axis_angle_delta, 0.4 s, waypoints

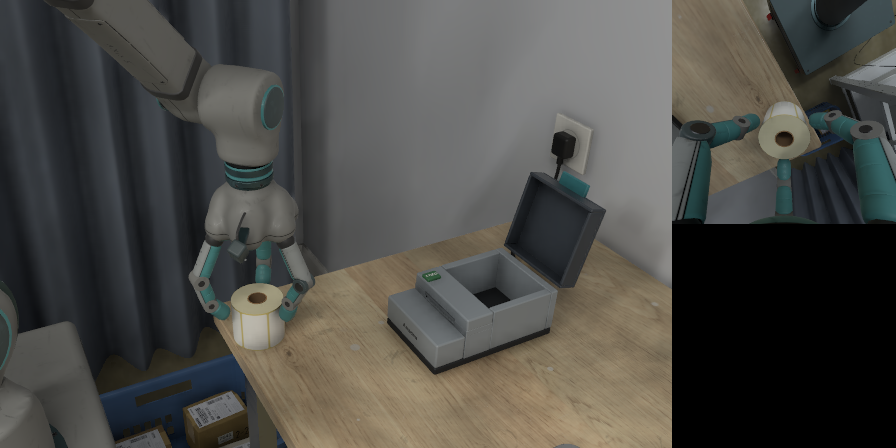R 386 205 64, 0 0 -100, -50 87 0, 79, tips 0 -48 179, 43 25 179, -43 25 179. Camera 105 -579 668, 39 77 -51, 89 -45 0

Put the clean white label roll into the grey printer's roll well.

position: 0.0 0.0 0.0; gripper: 6.8; thumb: 0.0 0.3 0.0; index: -0.4 -0.1 0.0; middle: 0.5 -0.3 0.0
